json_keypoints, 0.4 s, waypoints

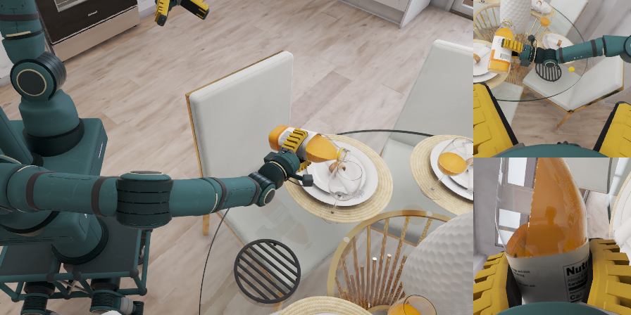R 770 1 974, 71 70 -1, 26 -27 -93, 59. L 467 191 1247, 46 -77 -43, -78 -59 22, 87. Camera 533 -663 1740, 5 64 -77, 100 -6 2
{"right": {"points": [685.2, -83.9, 974.5, 760.2, 11.3, 1010.7, 780.6, -9.9, 936.9]}, "left": {"points": [411.6, 283.8, 1299.1, 425.4, 159.6, 1258.6, 508.7, 222.5, 1235.3]}}

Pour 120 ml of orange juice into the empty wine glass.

{"right": {"points": [683.3, -81.7, 981.4, 761.0, 10.3, 1015.1, 776.1, -4.7, 948.4]}, "left": {"points": [410.9, 283.7, 1299.3, 424.7, 159.5, 1258.9, 508.1, 222.4, 1235.6]}}
